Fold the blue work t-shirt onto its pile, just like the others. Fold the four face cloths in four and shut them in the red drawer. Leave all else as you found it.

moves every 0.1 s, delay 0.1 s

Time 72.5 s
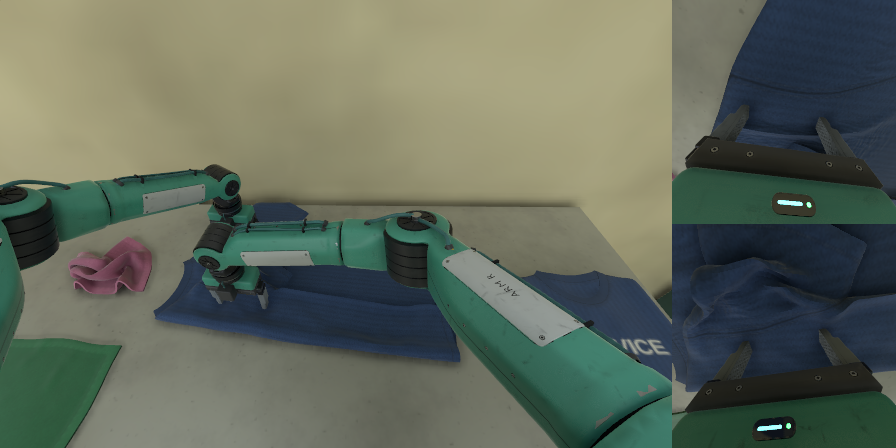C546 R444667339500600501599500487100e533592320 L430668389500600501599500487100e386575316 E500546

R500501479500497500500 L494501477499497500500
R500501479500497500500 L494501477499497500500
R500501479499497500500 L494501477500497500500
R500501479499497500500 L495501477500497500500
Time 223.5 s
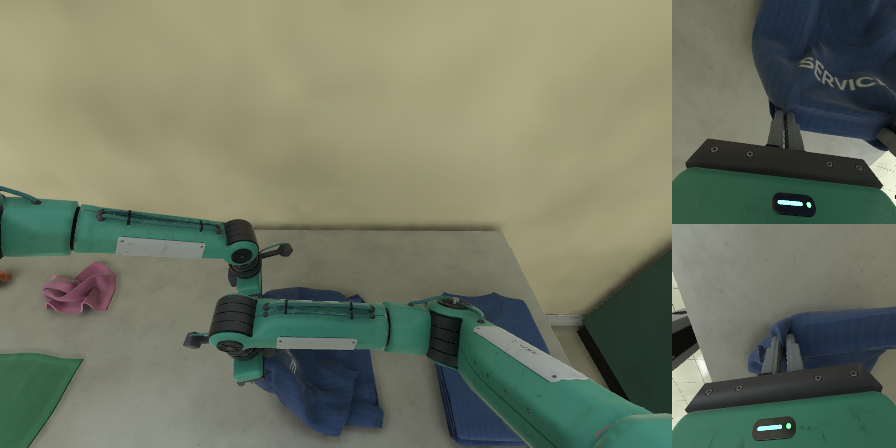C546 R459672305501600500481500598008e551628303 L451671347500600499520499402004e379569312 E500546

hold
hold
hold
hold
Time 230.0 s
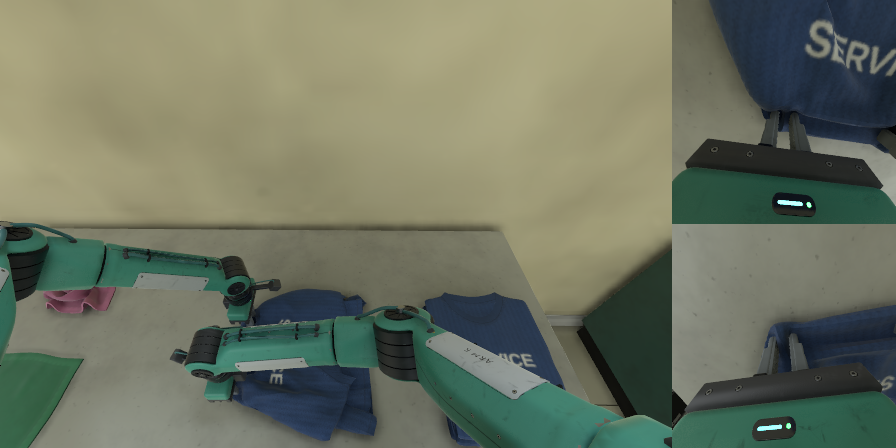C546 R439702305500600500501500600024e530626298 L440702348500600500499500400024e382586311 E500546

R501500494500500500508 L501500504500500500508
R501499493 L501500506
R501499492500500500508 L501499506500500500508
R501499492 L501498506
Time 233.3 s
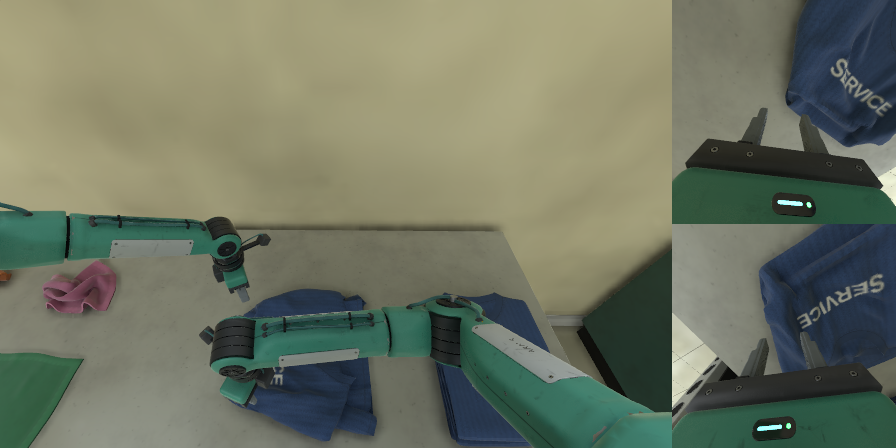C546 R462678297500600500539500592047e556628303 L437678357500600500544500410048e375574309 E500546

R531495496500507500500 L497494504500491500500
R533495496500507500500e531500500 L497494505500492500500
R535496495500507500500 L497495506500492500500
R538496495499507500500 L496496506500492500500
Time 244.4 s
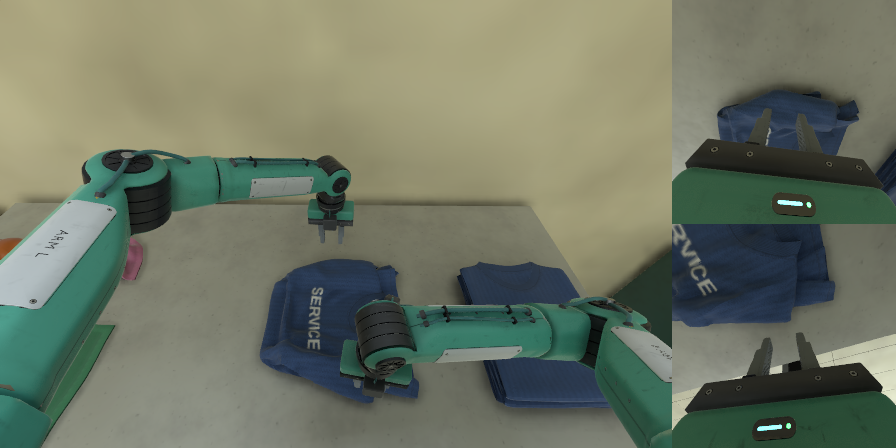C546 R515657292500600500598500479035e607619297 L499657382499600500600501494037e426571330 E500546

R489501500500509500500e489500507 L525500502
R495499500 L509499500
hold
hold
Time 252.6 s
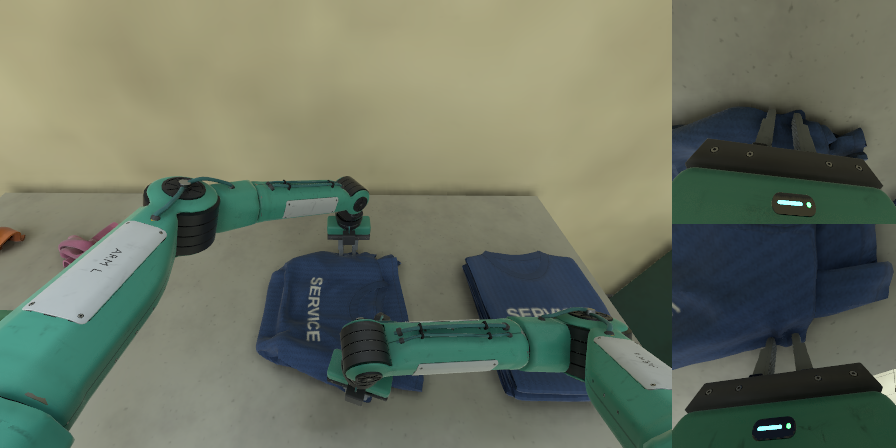C546 R511673293500600500595500468024e603624295 L508672383500600500600500499025e441582329 E500546

R499501499500500500494 L499501499500500500493
hold
hold
L500502498
R500501499500500500494 L500501498500500500494
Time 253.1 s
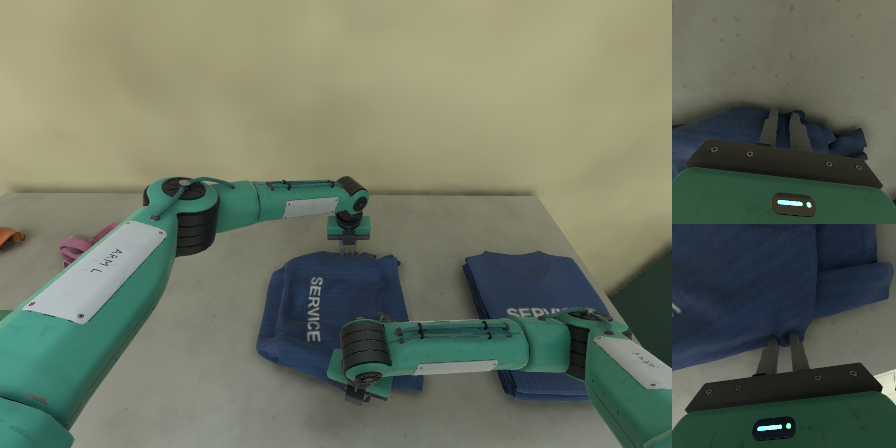C546 R511673293500600500595500468018e603624295 L508672383500600500600500499018e441582329 E500546

hold
R500502500500500500497
L500502499
R499501499500500500497 L500502499500500500495
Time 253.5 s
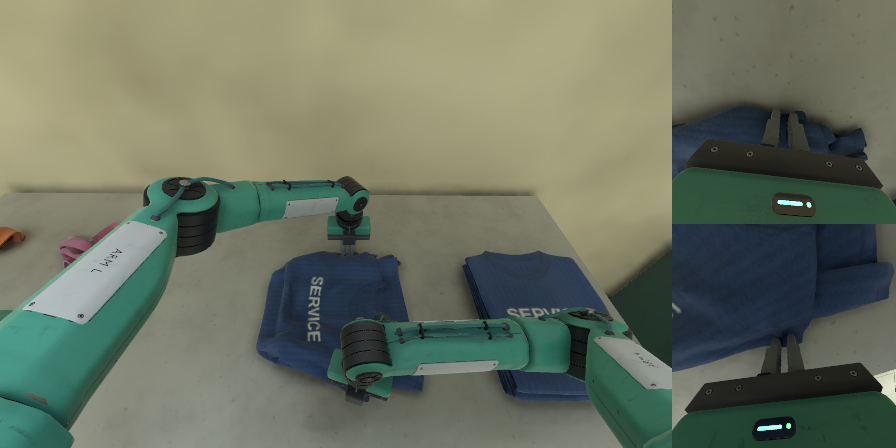C546 R511673293500600500595500468009e603624295 L508672383500600500600500499013e441582329 E500546

hold
L499501498
hold
hold
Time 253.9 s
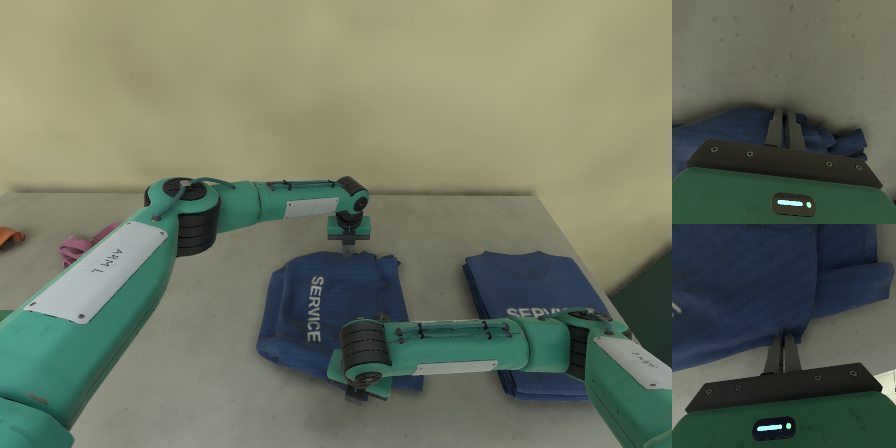C546 R511673293500600500595500468004e603624295 L508672383500600499600500499007e441582329 E500546

hold
L500502499
hold
L500501498
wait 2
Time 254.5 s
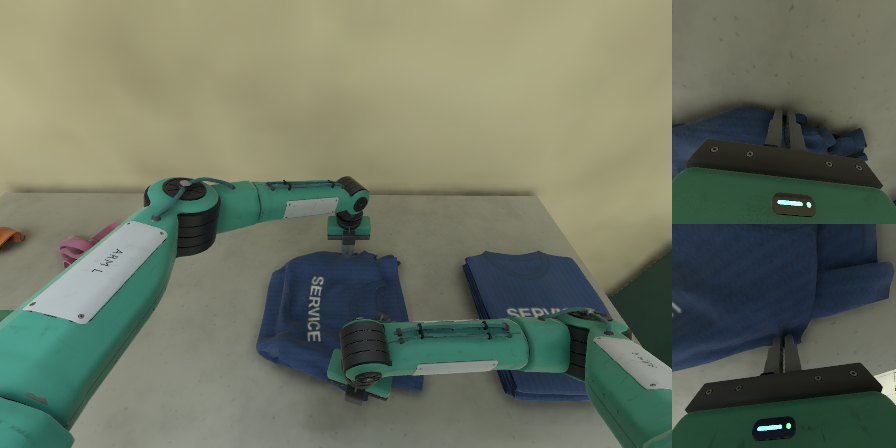C546 R511673293500600500595500468004e603624295 L508672383500600499600500499007e441582329 E500546

hold
hold
L499502499
hold
hold
hold
R500502500
L500501498
R500501499
L500502499
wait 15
L499501498
hold
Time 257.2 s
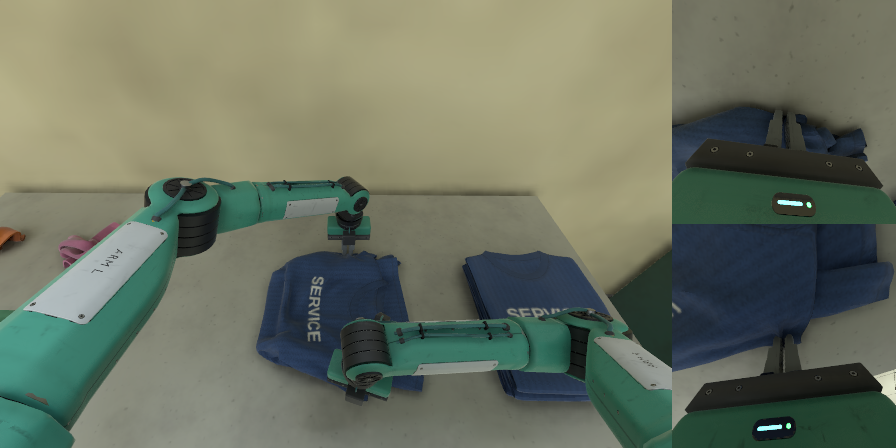C546 R511673293500600500595500468004e603624295 L508672383500600499600500499007e441582329 E500546

R499502499
L500502499
hold
R500501500
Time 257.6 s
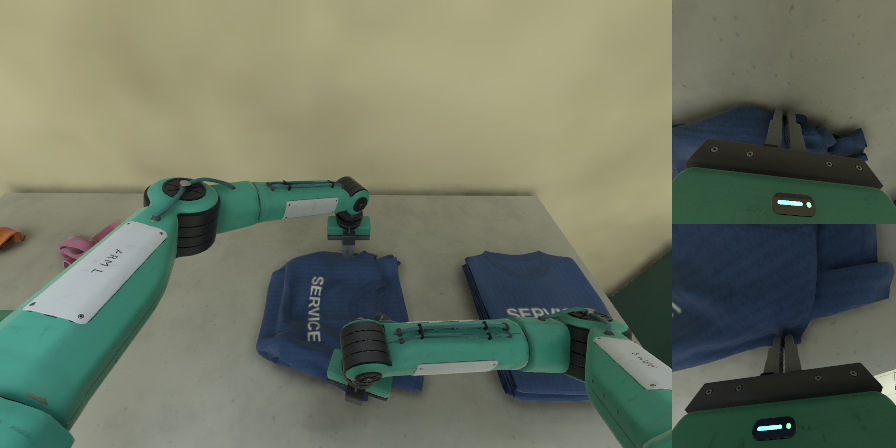C546 R511673293500600500595500468004e603624295 L508672383500600499600500499007e441582329 E500546

hold
hold
hold
hold
hold
R500502499
hold
hold
hold
R499501499
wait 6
R498496500 L498496498
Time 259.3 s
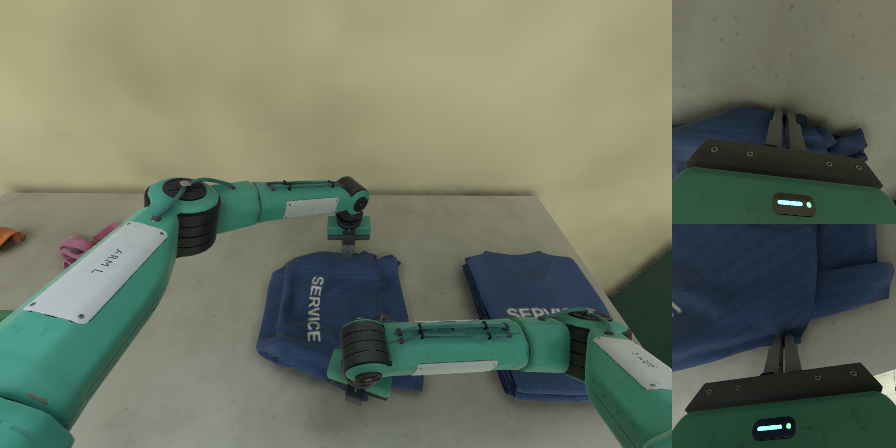C546 R511673293500600500595500468004e603624295 L508672383500600499600500499007e441582329 E500546

R496490500 L496490498
R494485499500500500495 L494487499501500500495
R492484498 L493485499
R491483499 L493483499
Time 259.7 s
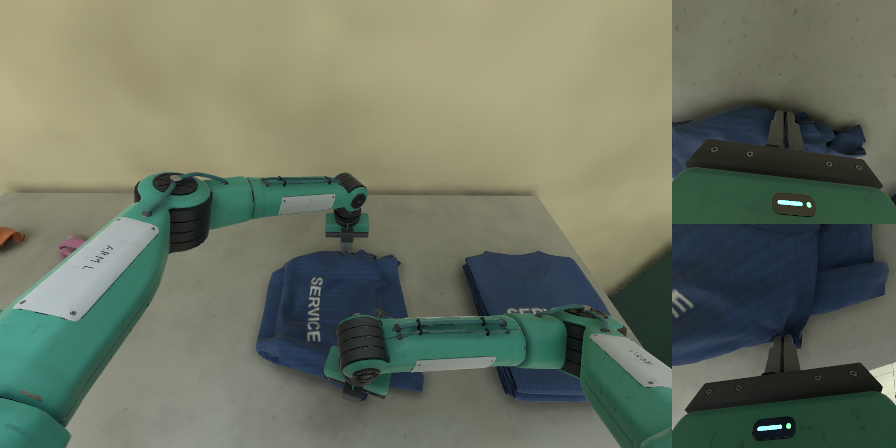C546 R509668293500600500595500468002e601624296 L507668383500600500600500499003e439580329 E500546

R490482500 L491483499
R489481499e486495511 L489482499
R488481499e485489517 L488481499
R485481499e483482523 L486480499
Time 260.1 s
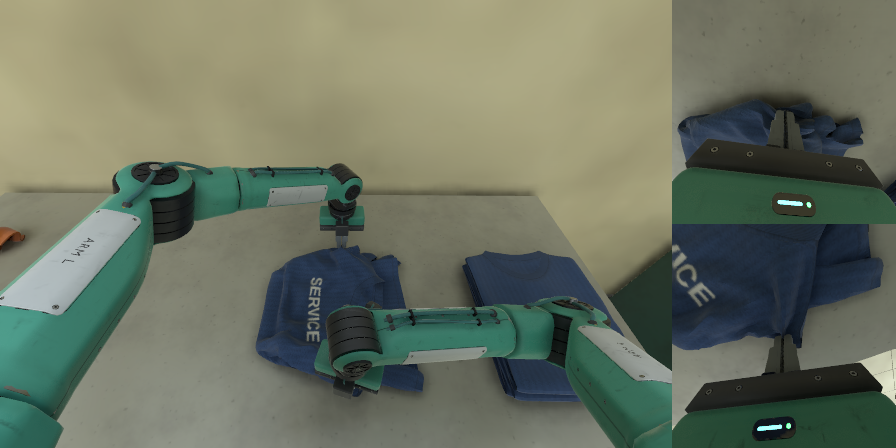C546 R504660293500600500595500468002e595622301 L502660383500600500600500499003e432574330 E500546

R484480499e481478525 L485480499
R482479498e479475525 L482479499
R480478498e477473525 L481478499
R478478499e474473524 L479477499
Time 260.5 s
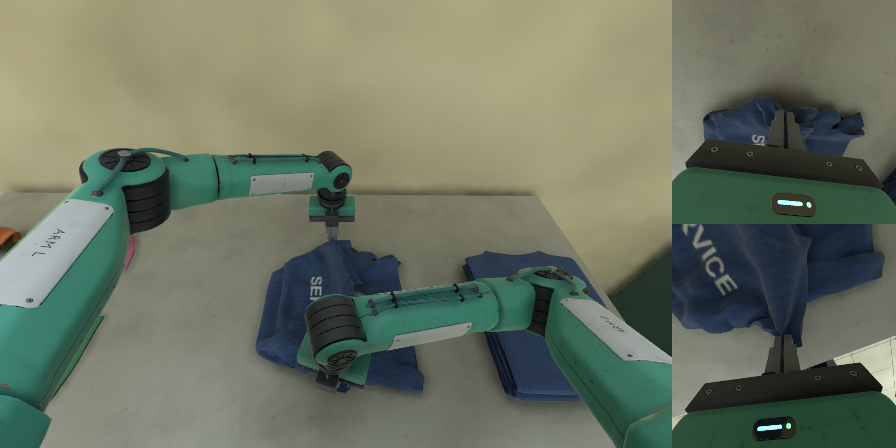C546 R498653293500600500595500468002e589615309 L496653383500600500600500499003e426570330 E500546

R477477499e473471523 L477477499
R475476498e471470521 L475475499
R476477498e472478515 L476476499
R485485498 L485484499
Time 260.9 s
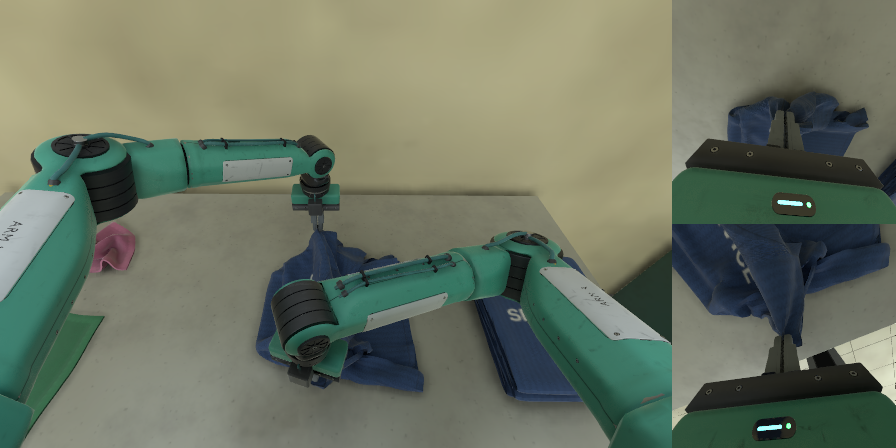C546 R487642292500600500595500468002e574601321 L486642383500600500600500499003e414562329 E500546

R495494499
L501498499
hold
L500499499
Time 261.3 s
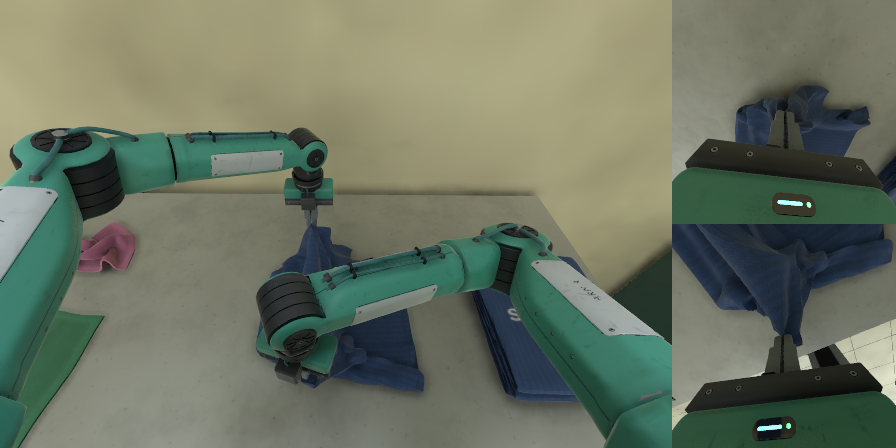C546 R486641292500600500595500468002e572600321 L484640383500600500600500499003e413562328 E500546

hold
hold
hold
hold
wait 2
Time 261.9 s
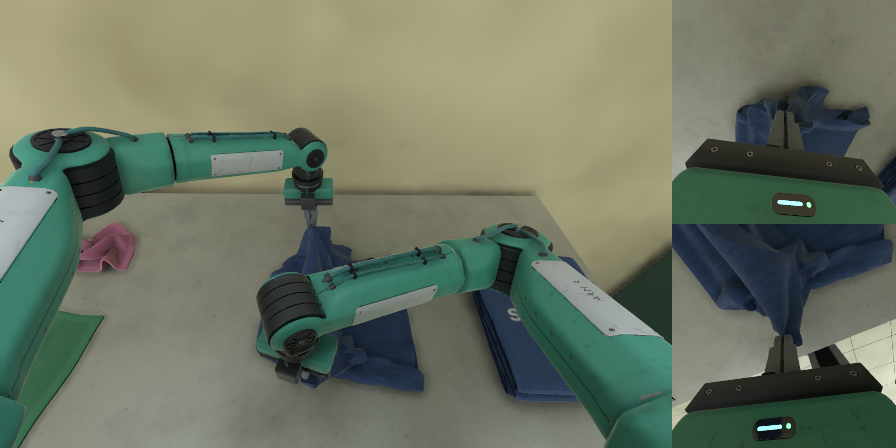C546 R486641292500600500595500468002e572600321 L484640383500600500600500499003e413562328 E500546

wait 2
R494491498500497500500e494485507 L495491500
R488483498500494500500e486472512 L489483500
R484479498501493500500e482473511 L486478501
R485480497500492500500e483482507 L486480500
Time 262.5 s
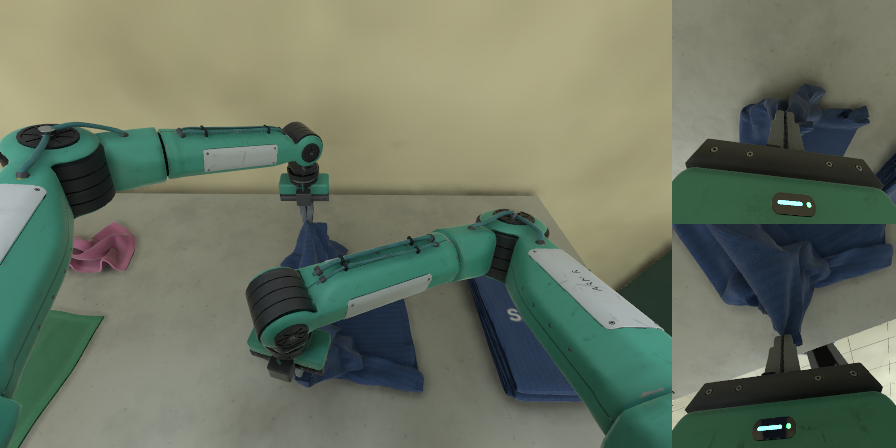C546 R482635292500600500597500475002e567592325 L481636383500600500600500499003e410559328 E500546

R486480498500492500500 L487480501e492488497
R486480499500492500500 L487480501
R486480498500493500500 L488479501
R487481498500493500500e485480504 L488481500
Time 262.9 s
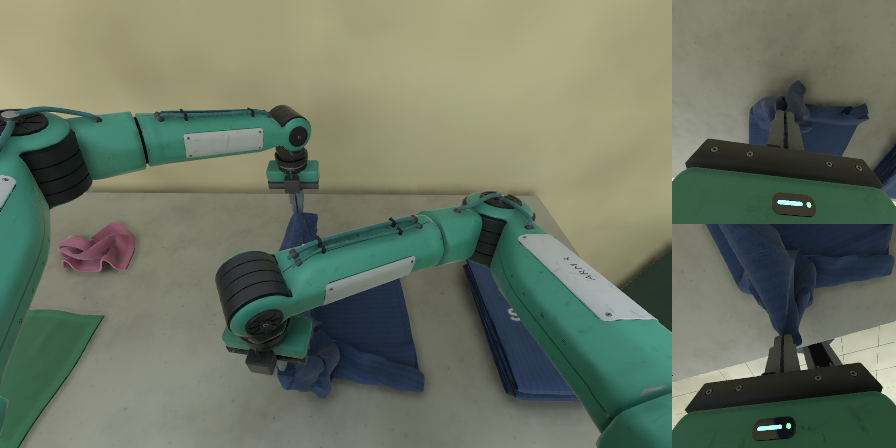C546 R477628292500600500599500484002e562587326 L476628384500600500600500499003e406554326 E500546

R491487498e492482504 L493487500
hold
L501499499
hold
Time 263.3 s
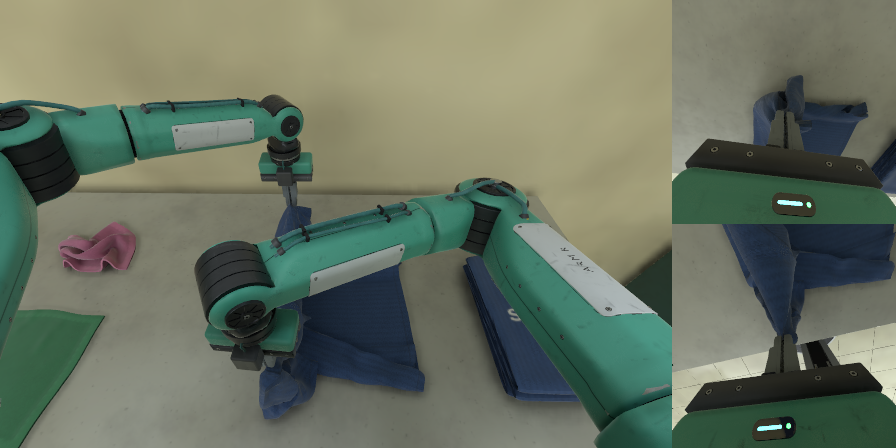C546 R474624292500600500599500489002e557582328 L473624384500600500600500499003e404552325 E500546

hold
hold
hold
R502499499 L501499498
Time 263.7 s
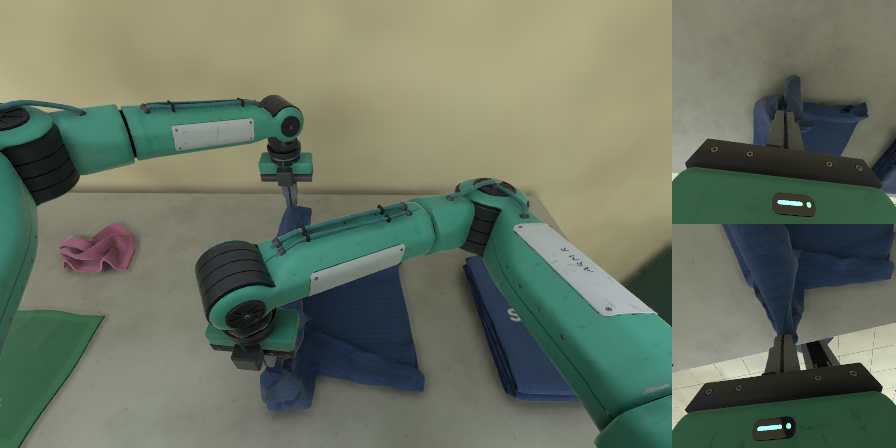C546 R474624292500600500599500489002e557582327 L473624384500600500600500499003e404552325 E500546

L502499498
hold
hold
hold
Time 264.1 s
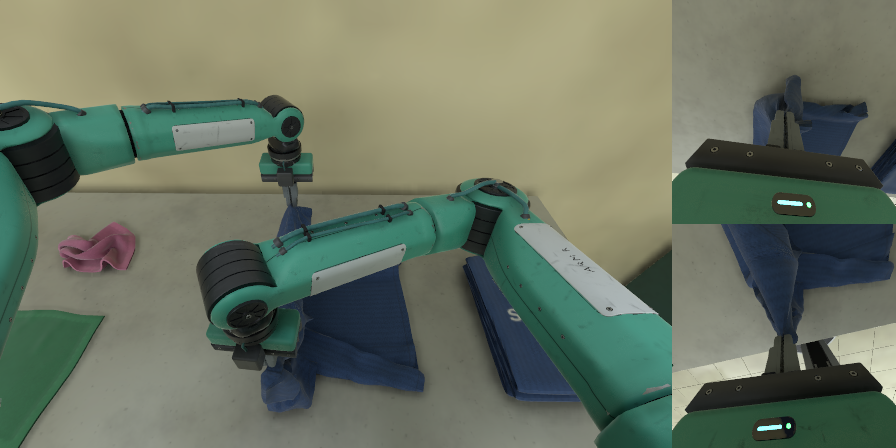C546 R474624292500600500599500489002e558582327 L474624384500600500600500499003e404552325 E500546

hold
B500501500
B500508500
B500521500
R498500498 B499536500
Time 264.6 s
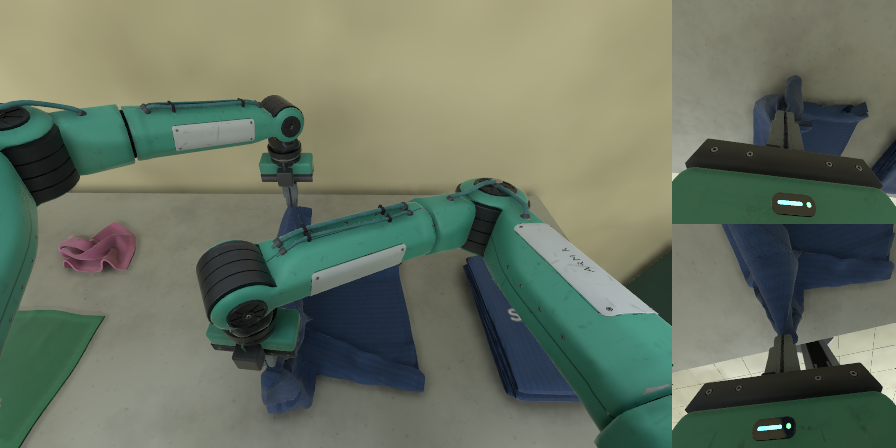C546 R473624292500600500599500489002e555582328 L473624384499600500600501499003e401552325 E500546

B498549500
L494499499 B498558500
B499561500
B499560501
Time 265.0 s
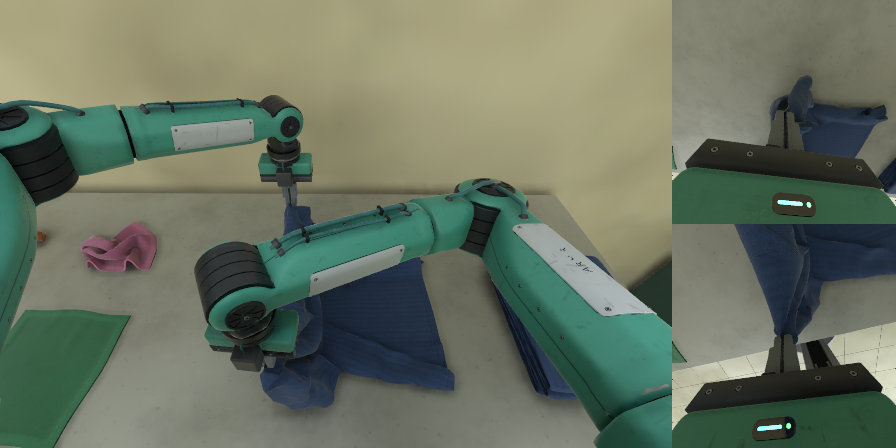C546 R473624291500600500599500489002e557582327 L473624384500600500600500499003e403552325 E500546

B499555501
B499547500
B499534500
B499519500
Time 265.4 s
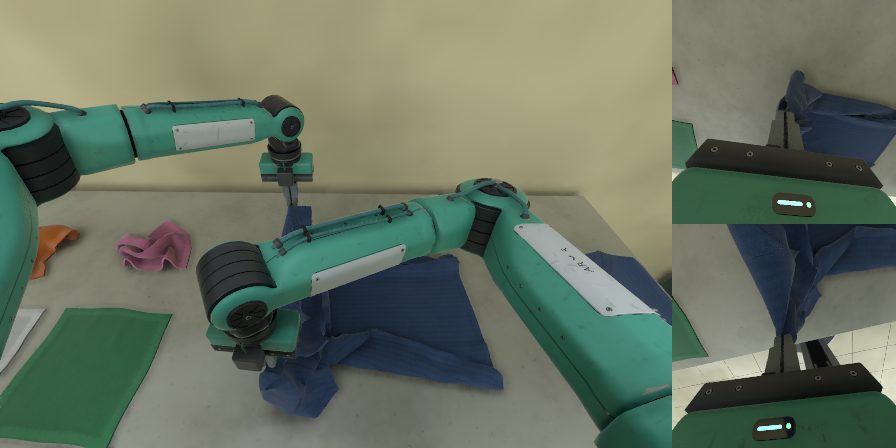C546 R474624291500600500599500489002e559582327 L474624384500600500600500499003e405552325 E500546

hold
R505499499500499501500
hold
hold
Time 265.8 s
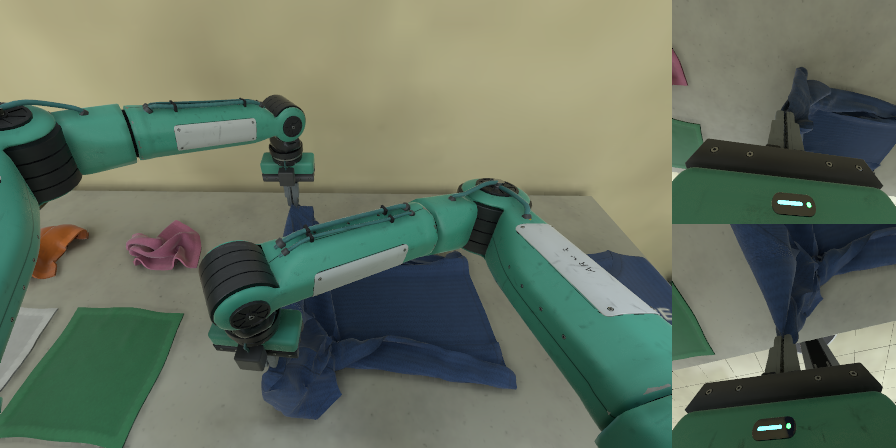C546 R475624291500600500599500489002e559582328 L474624384500600500600500499003e405552326 E500546

hold
R498499499
hold
hold
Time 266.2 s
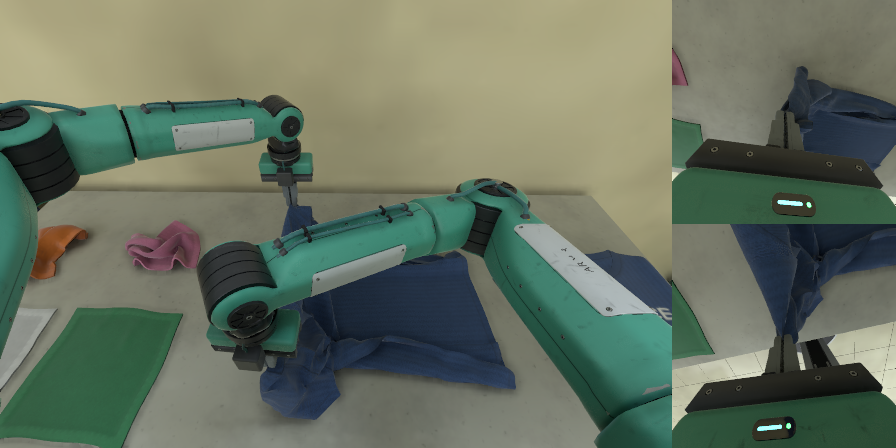C546 R474624291500600500599500490002e558582327 L474624384500600500600500499003e404552325 E500546

hold
hold
hold
hold
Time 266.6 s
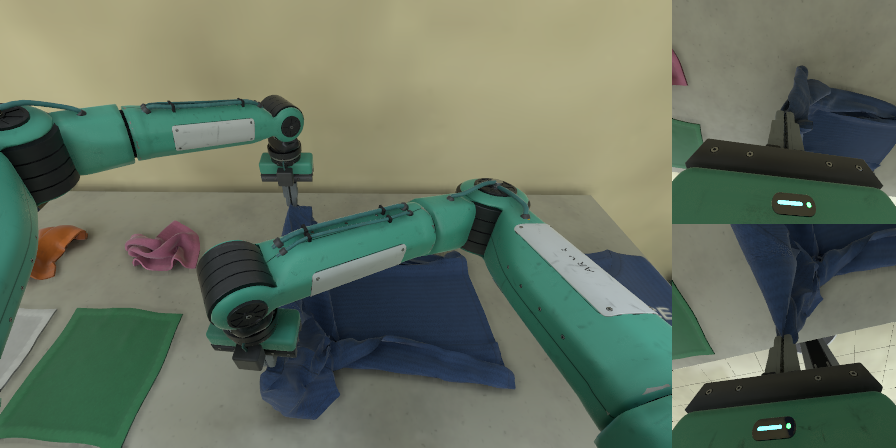C546 R474624292500600500599500490002e558582327 L473624384500600500600500499003e404552325 E500546

hold
hold
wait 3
R493510499500499500500 L493509499
R485520500500498500500 L486519500
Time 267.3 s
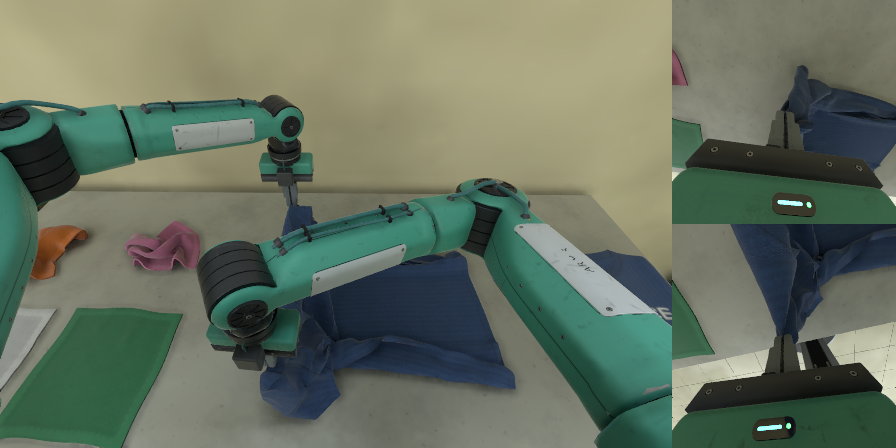C546 R473626292500600500600500490002e557583327 L472625384500600500600500499003e403553325 E500546

R480525500500497500500 L482525500
R480524500 L483524501
R482523499501498500500 L484524500
R484522499501497501500 L485522500
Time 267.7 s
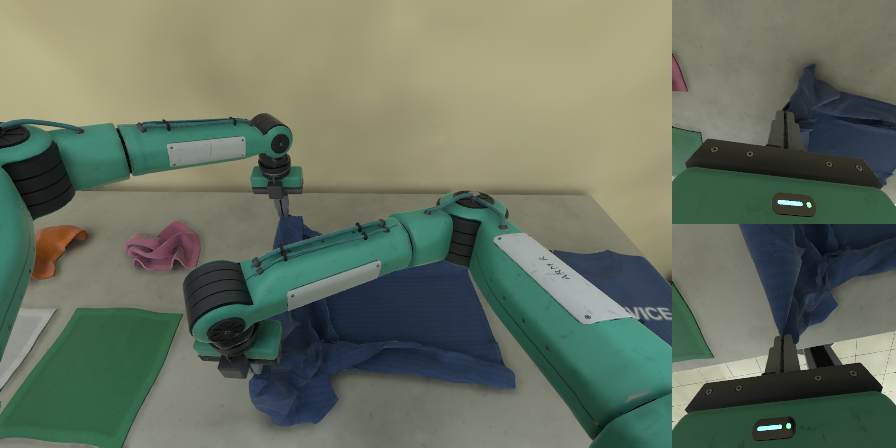C546 R466635292500600500600500493002e552587326 L466635385500600500600500499003e400557324 E500546

R485523499500497501500 L485522500e497510499
R485522500500497500500 L485522500
R485522499500497500500 L486522500
R486521499 L487521499
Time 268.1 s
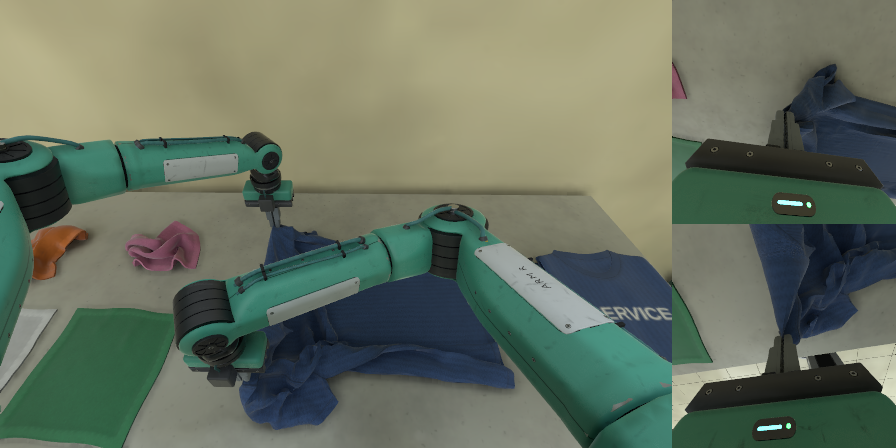C546 R458646292500600500600499498002e545592323 L459646385500600500600500499003e396563323 E500546

R487520499 L488520499
R488520499501499500500 L489519499
R489520499 L489519499
R489519499 L489519499
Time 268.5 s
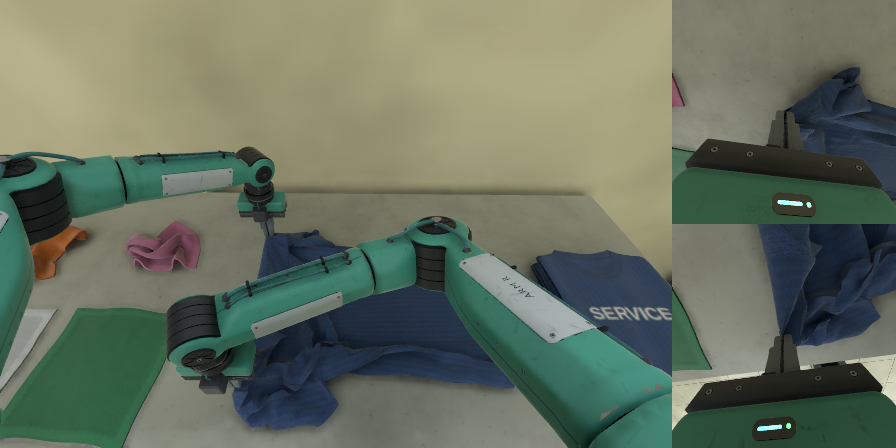C546 R453654292501600500600499499002e541596321 L454654385500600500600500499003e395567322 E500546

R490519499 L489519499
R490518499e491507495 L490519499e500509499
R491518499e492506495 L490518499e501508500
R491518499e492507494 L491517499
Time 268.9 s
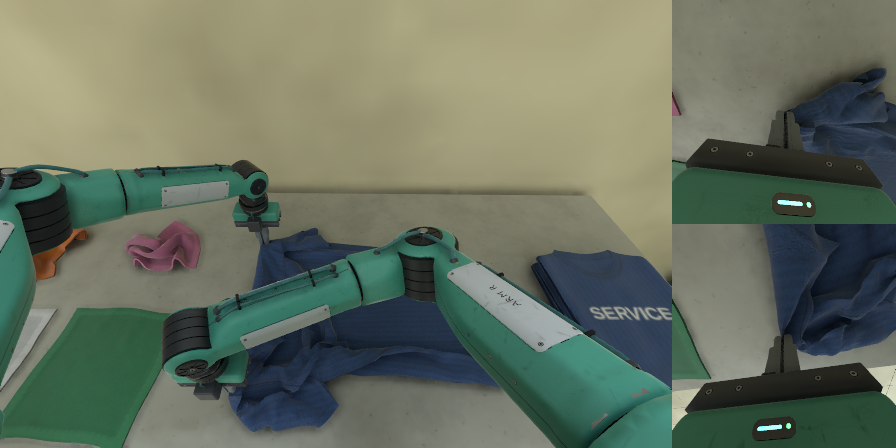C546 R448662293501600500600499499002e537599319 L449662386500600500600500499003e394571321 E500546

R491517499e493508494 L492516499
R493516499e494507495 L493516499
R496510498 L495509499
hold
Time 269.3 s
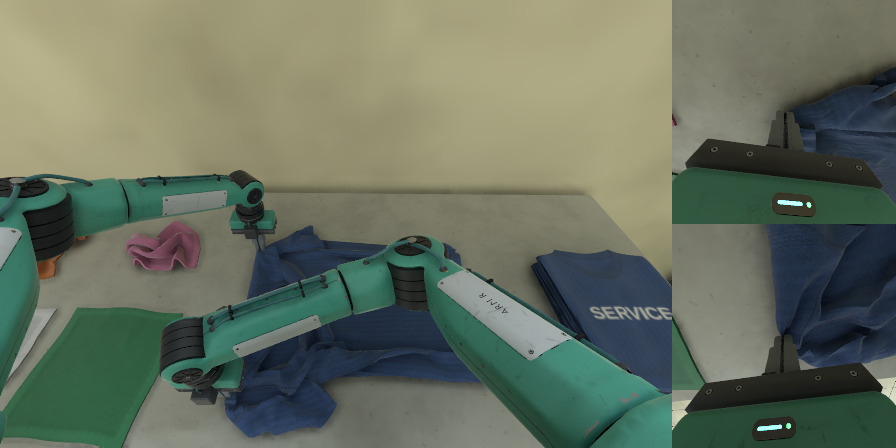C546 R445669293501600500600499499002e533602316 L446669386500600500600500499003e394574320 E500546

R501499499
hold
hold
hold
hold
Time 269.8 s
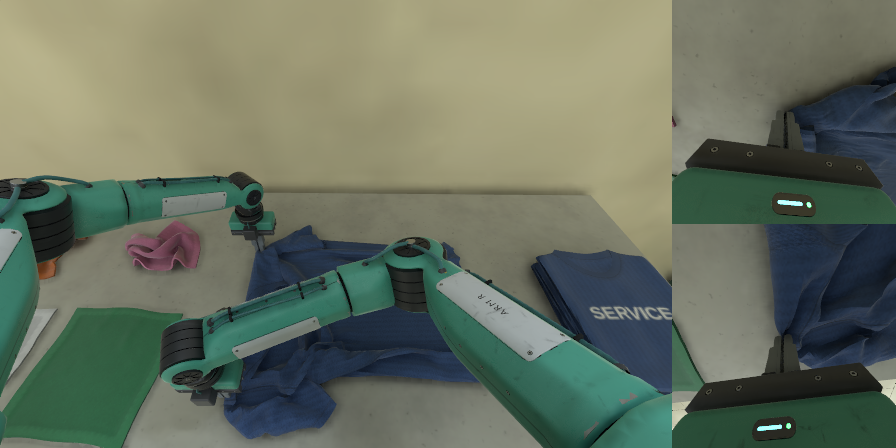C546 R445670293500600500600500499002e533602316 L446670386500600500600500499003e393575320 E500546

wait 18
R497499499500500500510 L497499499500500500510
R493499499500500500521 L493500499500500500520
R492499499 L492499499
R494499500500500500514 L494499499500500500534
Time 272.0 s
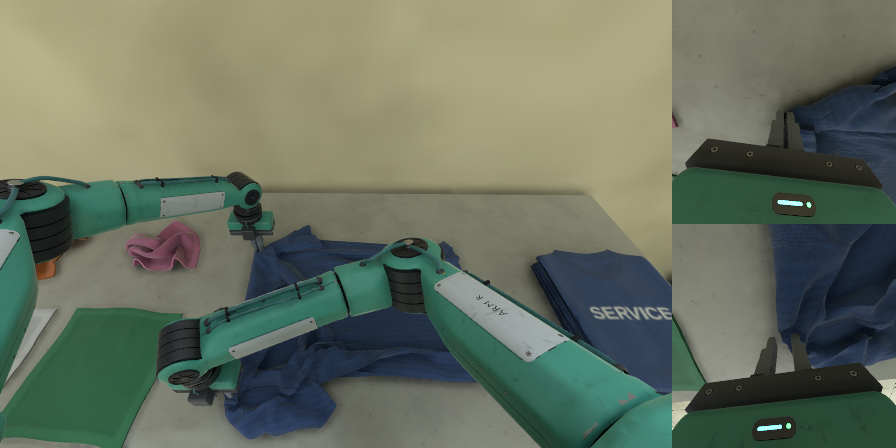C546 R443670293500600500600500499023e531602315 L444670386500600500600500499003e392575319 E500546

R495499500 L496498500
R496498499500500501513 L497498499500500501540
R497498499 L497498499500500501528
R498497499 L496497499
